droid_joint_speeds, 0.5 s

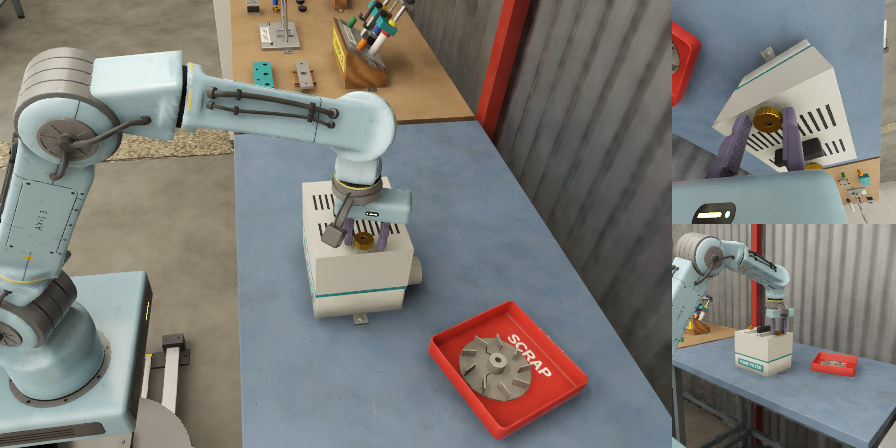R joints 20 23 25 86 -35 87 -94, 564 -27 164, -1 1 -100, -96 28 1, 39. Torso joints 394. Base. Camera 437 -581 715, 13 72 -68, 99 -15 3

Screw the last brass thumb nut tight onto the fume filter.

[0.05, 0.00, 0.05, 0.01, -0.01, -0.01, -0.32, 1.00, 0.000, 0.000, 0.000, 0.000]
